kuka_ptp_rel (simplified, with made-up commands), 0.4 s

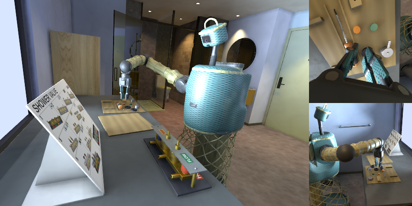R joints 158 69 26 127 -72 -80 3, 540 -393 89, 1 2 -100, -66 75 1, 23. Torso joints 495. Base. Camera 1075 663 364, -60 -76 -25, -80 60 9

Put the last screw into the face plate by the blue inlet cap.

PTP_REL {A1 10.08, A2 14.75, A3 -3.72, A4 -0.87, A5 -6.17, A6 -14.18, A7 -26.95}
